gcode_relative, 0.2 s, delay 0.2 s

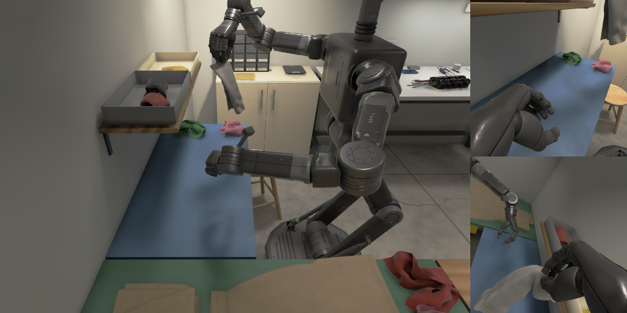R 461 -65 1250, 9 17 -98, 47 86 20, 1, tips 17 41 122, 21 57 125, 4 58 125, -12 53 122, -28 55 110. L 448 240 972, -31 -49 -81, -80 60 -5, 23, tips 15 -28 124, 21 -66 126, 4 -66 125, -13 -66 122, -27 -69 109. Base. Camera 431 1033 1538, -1 -84 -55, -100 1 0

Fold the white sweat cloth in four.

T1 G91 G1 X4.4 Y-20.6 Z23.0 A0.1 B-1.3 C-6.2 S0.0
T2 G91 G1 X-0.2 Y6.1 Z-1.8 A2.9 B-3.3 C-2.4 S23.3
